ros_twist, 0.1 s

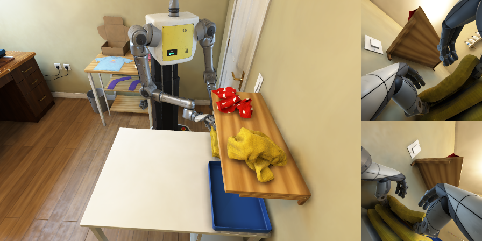R 560 65 862, 87 24 -44, 42 12 90, 42, tips 14 22 134, 24 80 135, 7 80 135, -11 80 131. L 616 169 862, 88 -24 -40, -39 11 -91, 42, tips 14 -22 134, 24 -80 135, 7 -80 135, -11 -80 131. Base. Camera 1241 -557 1697, -67 36 -65, 45 89 4

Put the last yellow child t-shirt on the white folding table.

right_twist: {linear: {x: -0.032, y: 0.009, z: 0.000}, angular: {x: 0.00, y: 0.00, z: 0.00}}
right_gripper: {position: 0.042}
right_thumb: {thumb_x: 0.000, thumb_y: 0.000, thumb_z: 0.000}
right_index: {index_x: 0.000, index_y: 0.000, index_z: 0.000}
right_middle: {middle_x: 0.000, middle_y: 0.000, middle_z: 0.000}
right_ring: {ring_x: 0.000, ring_y: 0.000, ring_z: 0.000}
left_twist: {linear: {x: -0.031, y: 0.009, z: -0.001}, angular: {x: 0.00, y: 0.00, z: 0.00}}
left_gripper: {position: 0.042}
left_thumb: {thumb_x: 0.000, thumb_y: 0.000, thumb_z: 0.000}
left_index: {index_x: 0.000, index_y: 0.000, index_z: 0.000}
left_middle: {middle_x: 0.000, middle_y: 0.000, middle_z: 0.000}
left_ring: {ring_x: 0.000, ring_y: 0.000, ring_z: 0.000}
cmd_vel: {linear: {x: 0.000, y: 0.000}, angular: {z: 0.00}}
